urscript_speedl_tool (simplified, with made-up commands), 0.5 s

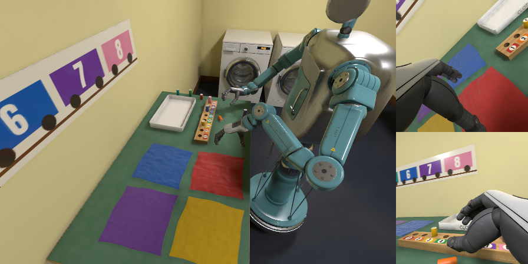R 202 700 1108, -50 45 -74, -83 -49 26, 38, tips 15 20 125, 21 73 125, 5 73 125. L 151 625 639, 0 100 0, 98 0 -20, 96, tips 15 12 123, 21 -106 124, 4 -106 125. Base. Camera 818, 0 66 75, 100 -1 0

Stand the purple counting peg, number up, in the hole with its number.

right: speedl(in_tool([0.024, -0.059, -0.019, 0.48, -0.36, -0.16]), a=5)
right: rq_move(154)
right: set_thumb([0.000, 0.000, 0.000])
right: set_index([0.000, 0.000, 0.000])
right: set_middle([0.000, 0.000, 0.000])
left: speedl(in_tool([0.000, 0.000, 0.000, 0.00, 0.00, 0.00]), a=5)
left: rq_move(0)
left: set_thumb([0.000, 0.000, 0.000])
left: set_index([0.000, 0.000, 0.000])
left: set_middle([0.000, 0.000, 0.000])
set_base([0.000, 0.000, 0.000])
